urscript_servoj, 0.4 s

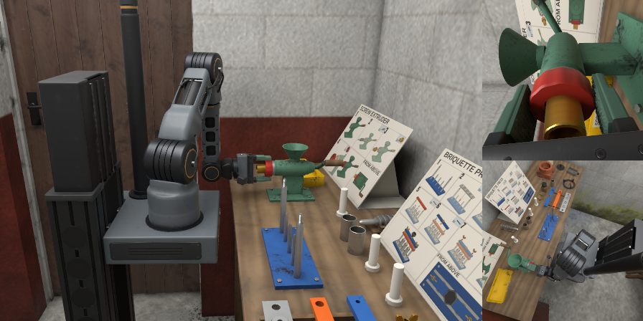R joints -71 40 137 -112 89 -102, 339 274 905, 100 5 0, 1 -17 -99, 59. Torso joints 459. Base. Camera 213 -995 1366, 3 95 -32, 100 -3 1
servoj([-1.2397, 0.6984, 2.3983, -1.9498, 1.5542, -1.7786])
rq_move(95)
set_torso([0.459])
set_base([0.000, 0.000, 0.0000])

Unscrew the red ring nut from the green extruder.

servoj([-1.2434, 0.7007, 2.3970, -1.9348, 1.5562, -2.1005])
rq_move(55)
set_base([0.000, 0.000, -0.0004])
